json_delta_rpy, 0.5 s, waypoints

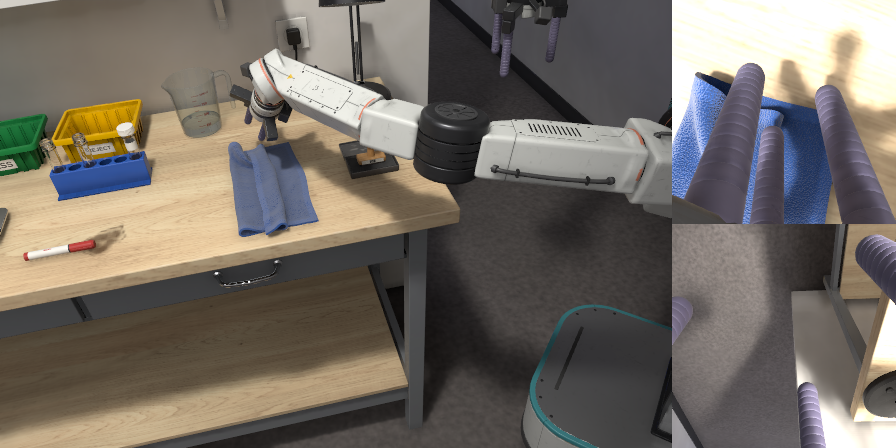R 435 24 1111, 0 0 -100, 0 100 0, 116. L 928 296 975, 59 -31 -74, -26 -95 19, 41. Camera 97 1112 1605, 48 -61 -64, -83 -56 -9

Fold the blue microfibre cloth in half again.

{"right": {"position": {"x": -0.2, "y": -0.1, "z": 0.0}, "rotation": {"roll": 0.1, "pitch": -0.1, "yaw": 0.0}}, "left": {"position": {"x": -22.6, "y": 35.1, "z": 13.5}, "rotation": {"roll": -11.4, "pitch": 7.0, "yaw": 13.8}, "grip": 0.32}}
